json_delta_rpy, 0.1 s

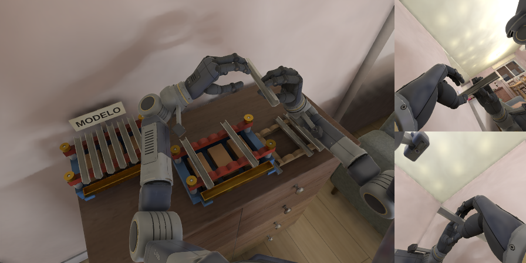R 432 -138 1181, 26 91 31, -8 -30 95, 15, tips 16 31 124, 24 61 125, 7 61 125, -10 42 56, -22 42 51. L 483 -102 1195, -27 -93 -26, 7 25 -96, 29, tips 15 -25 124, 23 -68 126, 7 -69 125, -10 -40 66, -21 -39 60. Base. Camera 115 224 1588, 56 -28 -78, -53 -85 -7

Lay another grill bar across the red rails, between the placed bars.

{"right": {"position": {"x": -1.6, "y": 0.3, "z": 0.4}, "grip": 0.00}, "left": {"position": {"x": -0.9, "y": -0.9, "z": -0.8}}}
